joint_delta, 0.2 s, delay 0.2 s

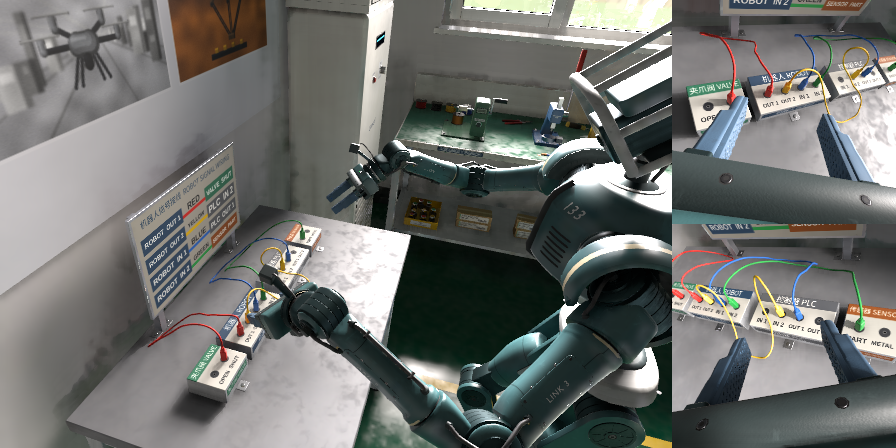R joints 54 34 -42 94 -126 62 15, 632 -138 1029, 66 44 -61, 47 -87 -11, 66. L joints 43 42 -19 88 69 -66 169, 629 284 1028, 66 -46 -59, -49 -86 13, 66. Torso joints 410. Base. Camera 352 831 1624, 23 -80 -55, -95 -30 5

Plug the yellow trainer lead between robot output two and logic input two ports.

R504501501497512503493500 L504504497498507500503500 B500500500
